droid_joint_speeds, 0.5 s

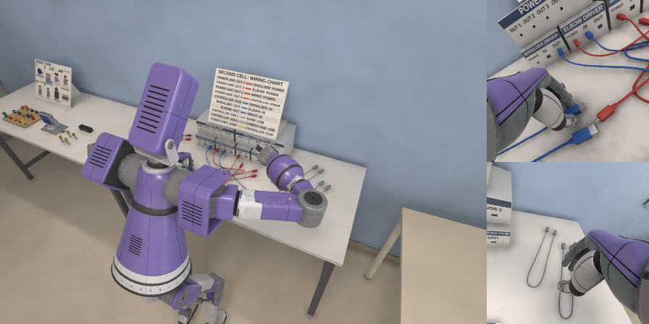R joints 93 72 -79 127 42 -85 97, 469 -305 192, 8 6 -100, 78 -62 2, 25, tips 15 26 125, 24 67 125, 7 67 125, -10 40 66. L joints 54 63 -65 111 23 -48 70, 462 246 15, 3 -11 -99, -100 -5 -2, 11, tips 15 -34 124, 24 -60 126, 6 -59 125, -10 -40 65. Torso joints 467. Base. Camera -383 -543 1113, 64 33 -69, 44 -90 -3

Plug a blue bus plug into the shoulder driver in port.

[0.00, 0.00, 0.00, 0.00, 0.00, 0.00, 0.00, 0.73, 0.000, 0.000, 0.000, 0.000, 0.000, 0.000, 0.000, 0.000, 0.000, 0.000, 0.000, 0.000, 0.01, 0.02, 0.04, 0.07, 0.01, -0.11, 0.07, 1.00, 0.001, -0.011, -0.005, -0.002, 0.007, -0.003, 0.000, 0.008, -0.002, 0.000, 0.000, -0.008, 0.000, 0.000, 0.000, 0.000]
